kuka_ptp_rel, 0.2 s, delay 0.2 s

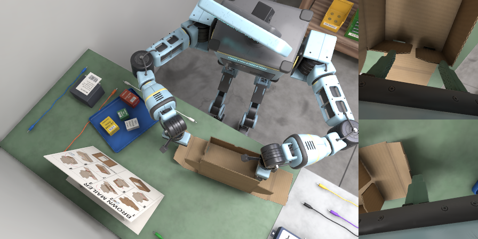R joints 124 31 -95 87 95 -89 54, 563 -167 67, 0 -1 -100, 2 -100 1, 0. L joints 116 39 -80 94 88 -99 -34, 544 203 83, 0 0 -100, -100 -1 0, 86. Torso joints 384. Base. Camera 908 50 1232, -36 -20 -91, -40 92 -5

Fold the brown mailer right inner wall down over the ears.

R: PTP_REL {A1 0.65, A2 -2.24, A3 0.83, A4 -1.21, A5 0.63, A6 -1.06, A7 1.10}
L: PTP_REL {A1 0.01, A2 0.01, A3 0.01, A4 0.06, A5 0.00, A6 -0.01, A7 0.05}
